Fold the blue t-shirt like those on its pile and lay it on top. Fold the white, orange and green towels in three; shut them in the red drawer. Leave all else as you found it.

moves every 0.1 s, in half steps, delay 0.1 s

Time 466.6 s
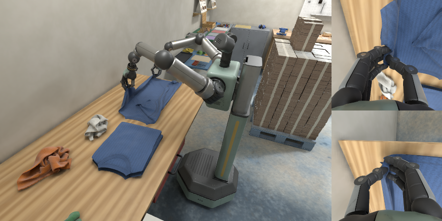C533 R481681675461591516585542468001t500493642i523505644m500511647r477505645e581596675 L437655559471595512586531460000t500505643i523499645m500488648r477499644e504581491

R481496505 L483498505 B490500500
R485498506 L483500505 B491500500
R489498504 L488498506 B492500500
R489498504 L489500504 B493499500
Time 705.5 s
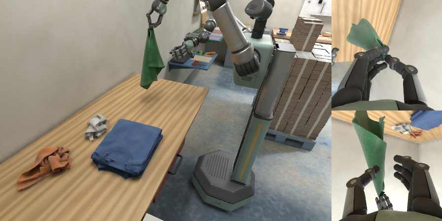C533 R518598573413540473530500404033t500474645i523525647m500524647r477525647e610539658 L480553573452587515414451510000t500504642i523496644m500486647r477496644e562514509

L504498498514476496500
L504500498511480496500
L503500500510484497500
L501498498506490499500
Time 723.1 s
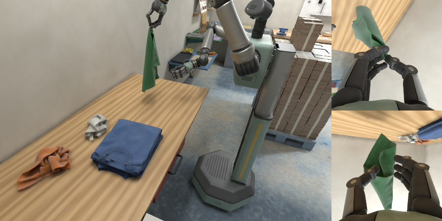C533 R520635578408534480521500402033t500474645i523525647m500524647r477525647e600572665 L480553573453587515412455484000t500503642i523496644m500486647r477496644e567511509

hold
hold
hold
R488504506500496503500
R473508509500492503500e508518512
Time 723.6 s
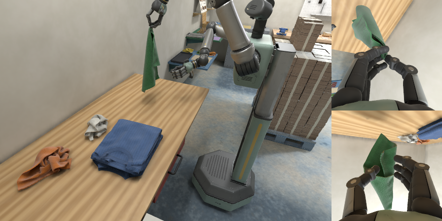C533 R520635578408534480521500402033t500474645i523525647m500524647r477525647e600572665 L480553573453587515412455484000t500503642i523496644m500486647r477496644e567511509

R467508509499492504500e512538514
R467510509499492504500e512542517
R467508507499490504500e507528511
R468508502498490503500i500499500m500499500e499514502
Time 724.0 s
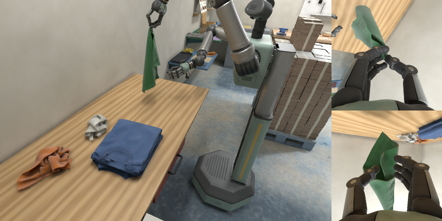C533 R513637581409532475527500404033t500474645i523525647m500524647r477525647e602578668 L480553573453587515412455484000t500503642i523496644m500486647r477496644e567511509

R468508498498492503500t500501500r500499500
R465510495500492503500
R465508493500492503500t500503499i500498499m500498499r500498499
R468508489499494502500t500501500i500499500m500499500r500499500
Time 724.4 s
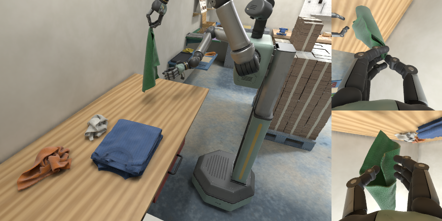C533 R505639581410530468533500406032t500474645i523524647m500524647r477524647e601581667 L480553573453587515412455484000t500503642i523496644m500486647r477496644e567511509

R469508488499496502500t500502500i500498500m500498500r500499500
R469506488500496503500t500506498i500497499m500496499r500497499
R469504488t500500501i500499500m500500499r500499500
R469504488500498500500i500501500m500501500e478500477
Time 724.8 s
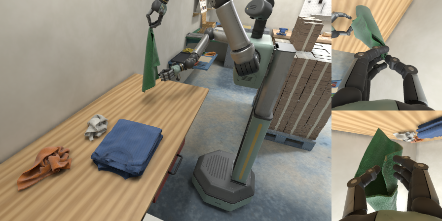C533 R498641579411528465537500407029t500476645i523522647m500522647r477523646e597583663 L480553573453587515412455484000t500503642i523496644m500486647r477496644e567511509

R466504488t500498501
R469502488t500499500
R483502492
R497498498
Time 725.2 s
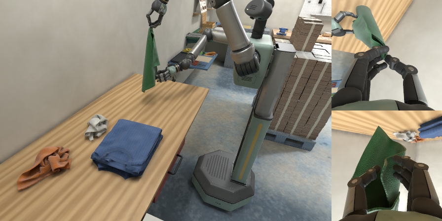C533 R490642576411528463538500408028t500476645i523522646m500522646r477522646e592584659 L480553573453587515412455484000t500503642i523496644m500486647r477496644e567511509

hold
hold
hold
hold
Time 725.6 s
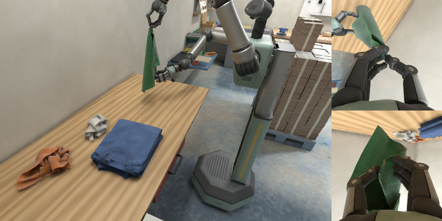C533 R489642576411528463538500408029t500476645i523523646m500522646r477522646e592584658 L480553573453587515412455484000t500503642i523496644m500486647r477496644e567511509

hold
hold
hold
hold
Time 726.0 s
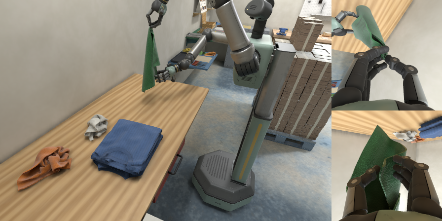C533 R489642576411528464538500408029t500476645i523523646m500522646r477522646e592584658 L480553573453587515412455484000t500503642i523496644m500486647r477496644e567511509

hold
hold
hold
hold
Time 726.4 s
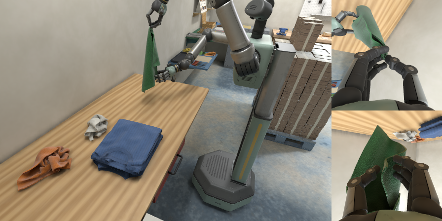C533 R489642576411528464538500408029t500476645i523523646m500522646r477522646e592584658 L480553573453587515412455484000t500503642i523496644m500486647r477496644e567511509

hold
hold
hold
hold
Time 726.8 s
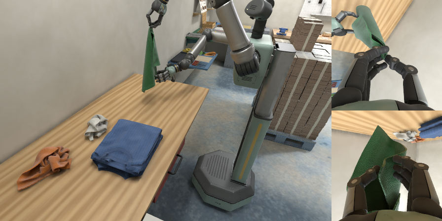C533 R489642576411528464538500408029t500476645i523523646m500522646r477522646e592584658 L480553573453587515412455484000t500503642i523496644m500486647r477496644e567511509

hold
hold
R501498498t500501500i500499500m500499500r500499500
R500498497t500504500i500496500m500495500r500496500
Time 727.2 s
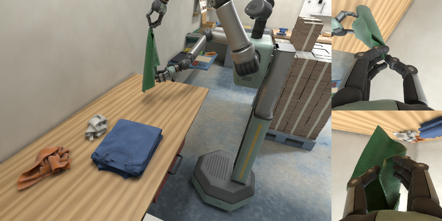C533 R489642576411528464538500408029t500476645i523523646m500522646r477522646e592584658 L480553573453587515412455484000t500503642i523496644m500486647r477496644e567511509

R498498499t500505500
Ri500496500m500495500r500496500
R500498497t500505500i500496500m500495500r500496500
R500498497t500505500i500496500m500495500r500496500
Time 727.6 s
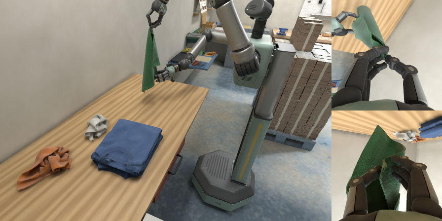C533 R488642576411528464538500408020t500480645i523519646m500517646r477518646e592584658 L480553573453587515412455484000t500503642i523496644m500486647r477496644e567511509

R500498497i500496500m500495500r500496500
Rt500505500i500496500m500495500r500495500
R498498499t500505500i500496500m500495500
Ri500496500m500495500r500495500
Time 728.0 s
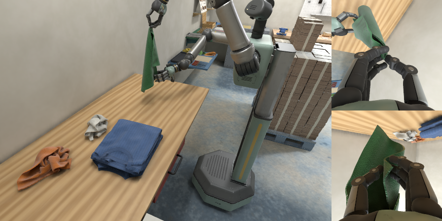C533 R488642575411528463538500408009t500485645i523514646m500512647r477513646e592584658 L480553573453587515412455484000t500503642i523496644m500486647r477496644e567511509

Rt500505500i500496500m500495500r500495500
Rt500505500i500495500m500495500r500495500
Rt500505500m500495500r500495500
Rt500506499i500495500m500494499r500495500
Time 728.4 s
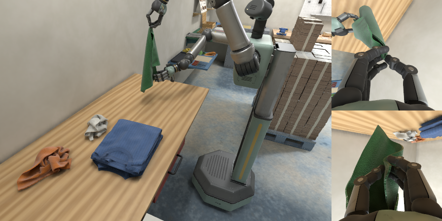C533 R488642575411528463538500408002t500489645i523509646m500508647r477508647e591584658 L480553573453587515412455484000t500503642i523496644m500486647r477496644e567511509

Rt500507499i500495500m500493499r500495500
Rt500502499i500495500m500497499r500495500
Ri500495500r500495500
Rt500504498i500499500m500495498r500499500
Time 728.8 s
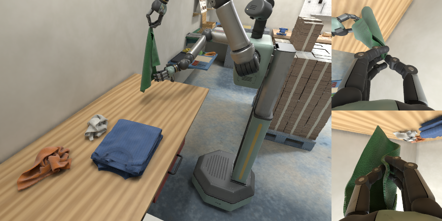C533 R488642575411528463538500408002t500489646i523504647m500508648r477503647e591584658 L480553573453587515412455484000t500503642i523496644m500486647r477496644e567511509

Rt500510496i500499499m500492497r500498498
Rt500514494i500497498m500490496r500496497
Rt500517492i500495497m500489495r500494497
R502498497500504497500 L503502510504498498500
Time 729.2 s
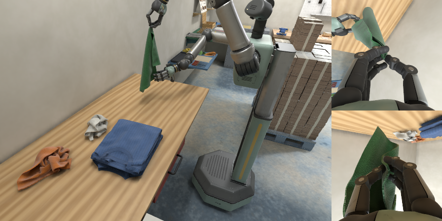C533 R488642575411528463538500408000t500490646i523502645m500508648r477501645e591584658 L480553573453587515412455484000t500503642i523496644m500486647r477496644e567511509

R506498492501512493500 L502508532512494494500
R510496488503516490500r500498499 L502514552518490494500
R513494487504518488500m500487495 L502518558519490492500
R517494488506520487500 L505518558520490491500
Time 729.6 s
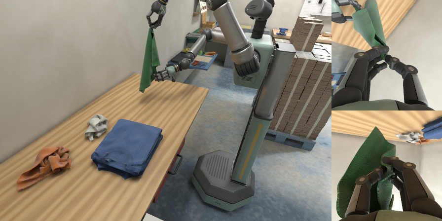C533 R489642574410534472530499404000t500493645i523499644m500509648r477497644e590583656 L480555582455587521412461475000t500503642i523496644m500486647r477496644e564513512

R522494485504520485500 L506518556523490490500
R524492483503520487500 L509520553523490490500
R526492480503520487500e478506467 L510522552523488490500
R529490482504518485500 L512524556522486489500
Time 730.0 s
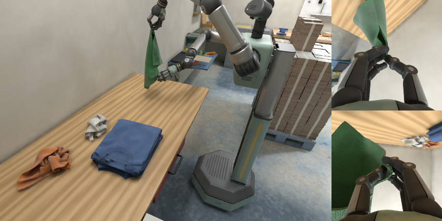C533 R493641571411543486515499401000t500493645i523499644m500509648r477497644e587582652 L481560595460586532411473462000t500503642i523496644m500486647r477496644e559518515

R537486486505514481500 L513524554520486485500
R546486493502512478500 L516524554517484483500
R554484500501512480500 L516522551515484481500
R558482501501510480500e482476471 L517524549515484481500
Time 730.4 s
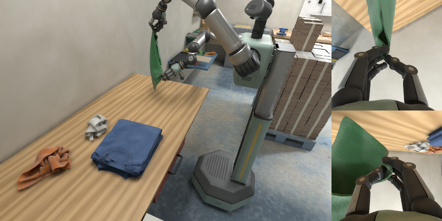C533 R502639569417555495505499400000t500493645i523499644m500509648r477497644e582585646 L483566607466586539415489449000t500503642i523496644m500486647r477496644e554524520

R562480503502510481500e483436466 L516524544515484481500
R562480503503510480500e491416470 L515522535514486483500
R563480504502510478500e498410470 L514520527514486483500
R562482506502510478500e507410478 L514522524512486482500
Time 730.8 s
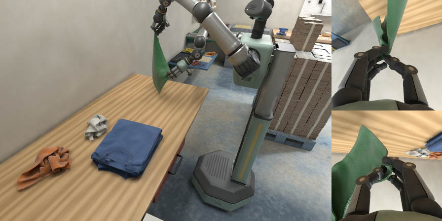C533 R515634570425566501498499400000t500493645i523499644m500509648r477497644e580573639 L486571617474585545421507439000t500503642i523496644m500486647r477496644e552530526

R562482509501508480500e517414485 L514524521508488483500
R561482513499506479500e527418496 L515524520505490484500
R561484513499504479500e532424502 L516522515505490484500
R561484513499504479500e536426503 L516520512502490484500
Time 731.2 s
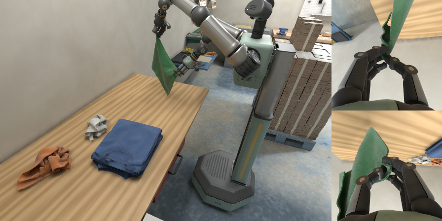C533 R528631572436577504493500400000t500493645i523499644m500509648r477497644e583554636 L489577622481586548429521433000t500503642i523496644m500486647r477496644e550534530

R560484515499504479500e540428504 L515520510502490484500
R559484516498504480500e545436505 L517522508502490484500
R557482518498506480500e542450511 L513520506502490484500
R556482519499506479500e543454514 L513522506502490484500
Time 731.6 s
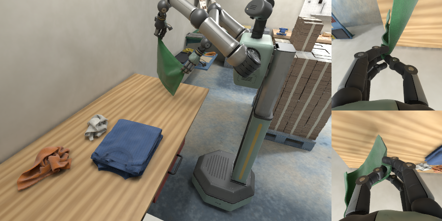C533 R541628575448585505490500401000t500493645i523499644m500509648r477497644e592538636 L491581624488587548438531428000t500503642i523496644m500486647r477496644e550538533

R555480521499504479500e542464518 L513522503505490484500
R555478521496504479500e539480528 L513524500504490483500
R552476521496506479500 L511524499500492484500
R550474524498508480500 L514524501498492486500
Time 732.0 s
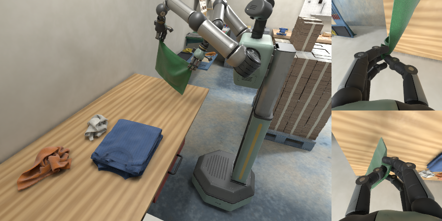C533 R553624580462592505486500401000t500493645i523499644m500509648r477497644e602530640 L494587625496587549448540425000t500503642i523496644m500486647r477496644e548542534

R550472527498508480500 L514526501498492486500
R548470526497508482500 L512524497498492486500e502516517
R546468526497508482500e542492531 L514524496496494486500e501514511
R546464526497508482500e554478522 L514524496497494488500
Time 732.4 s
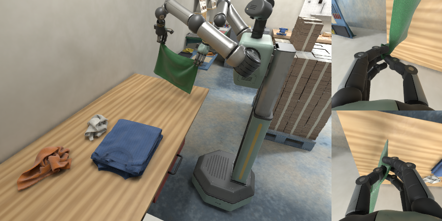C533 R564618586476597504480499402000t500493645i523499644m500509648r477497644e610528647 L496592626502588548457544421000t500503642i523496644m500486647r477496644e548545537

R543464527497508482500e553478520 L515524494497492488500
R541462525497508482500e545488521 L513524493498492486500
R539462528497508482500e541494520 L512524494497494488500
R536462529495508483500e550484512 L511526493497494488500
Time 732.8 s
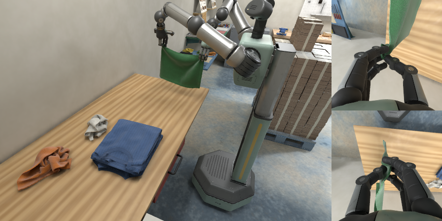C533 R574610593489599502475499403000t500493645i523499644m500510648r477497644e621524652 L498598626509588546466546418000t500503642i523496644m500486647r477496644e547548538

R536460532497508485500e551480507 L512524492497494488500
R530466524498506486500t500513494e532490505 L512518492499494489500
R517482508499504492500e510498500
L503502493
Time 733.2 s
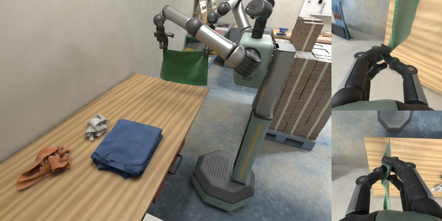C533 R581603599500600500470500405000t500493645i523499644m500510648r477497644e632521655 L500603626514588545473547416000t500503642i523496644m500486647r477496644e546551540

hold
hold
hold
hold
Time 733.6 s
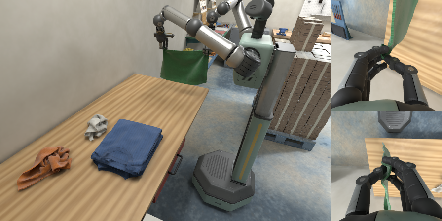C533 R581603599500600500469500405000t500493645i523499644m500510648r477497644e632521655 L500603625515588545473547416000t500503642i523496644m500486647r477496644e546551539

L505498494
hold
L502500494500500500500
hold
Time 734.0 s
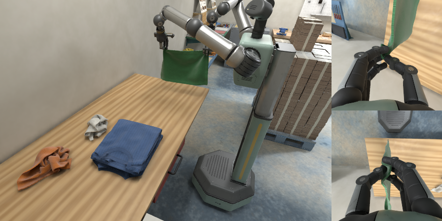C533 R581603599500600500469500405000t500493645i523499644m500510648r477497644e632521655 L500603625514588545473547416000t500503642i523496644m500486647r477496644e546551539

hold
hold
hold
hold
